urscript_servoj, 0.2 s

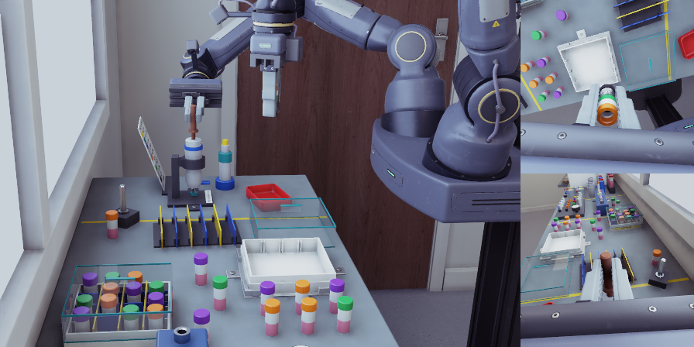R joints 27 61 36 80 31 51 -115, 577 -26 185, 8 96 -27, 100 -9 0, 10. L joints -6 18 -5 93 -19 71 -12, 458 259 272, -1 0 -100, -34 -94 1, 18. Torso joints 540. Base. Camera 608 1309 528, -12 -94 -33, -99 12 3
servoj([0.4711, 1.0671, 0.6225, 1.3929, 0.5460, 0.8827, -2.0121]) # right
rq_move(231) # right
servoj([-0.1115, 0.3130, -0.0909, 1.6169, -0.3370, 1.2436, -0.2095]) # left
rq_move(213) # left
set_torso([0.540])
set_base([0.000, 0.000, 0.0000])

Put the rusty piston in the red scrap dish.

servoj([0.4336, 0.9969, 0.5984, 1.4181, 0.5271, 0.8718, -1.9488]) # right
rq_move(255) # right
servoj([-0.1106, 0.3152, -0.0912, 1.6170, -0.3369, 1.2413, -0.2100]) # left
rq_move(255) # left
set_base([0.000, 0.000, -0.0001])
